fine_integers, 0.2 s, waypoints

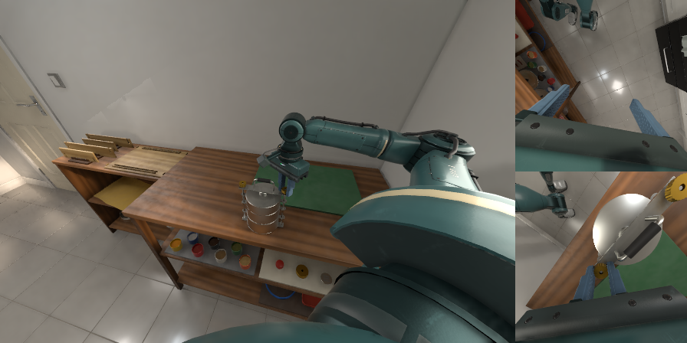R 369 -378 183, -1 0 -100, 100 3 -1, 23. L 388 309 334, 0 0 -100, 0 100 0, 110. Base. Head -38 36. Camera 98 -54 554, 64 -50 -59, -61 -79 0
36880,-37842,18283,-21906,-22462,110,2309,38784,30859,33391,-19,31409,5,11000,0,0,0,-6624,6268

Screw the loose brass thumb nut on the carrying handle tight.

36889,-37854,18299,-21611,-22747,110,0,38780,30874,33361,-18,31410,5,11000,10,-26,1,-6619,6269
